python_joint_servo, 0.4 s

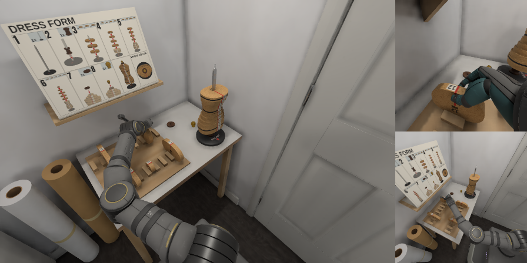R joints -23 93 -89 63 76 37 75, 700 -214 97, 65 -3 -76, -5 -100 0, 7, tips 13 26 104, 13 54 105, 5 37 60. Torso joints 439. Base. Camera -1 100 718, 52 -52 -67, -71 -71 0
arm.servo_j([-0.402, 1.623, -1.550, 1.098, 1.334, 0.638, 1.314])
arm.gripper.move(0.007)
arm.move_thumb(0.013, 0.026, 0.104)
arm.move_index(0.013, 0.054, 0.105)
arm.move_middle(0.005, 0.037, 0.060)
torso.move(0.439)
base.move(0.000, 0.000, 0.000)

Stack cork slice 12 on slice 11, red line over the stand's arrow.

arm.servo_j([-0.449, 1.571, -1.582, 1.193, 1.385, 0.677, 1.306])
arm.gripper.move(0.000)
arm.move_thumb(0.014, 0.039, 0.100)
arm.move_index(0.015, 0.041, 0.101)
arm.move_middle(0.005, 0.037, 0.055)
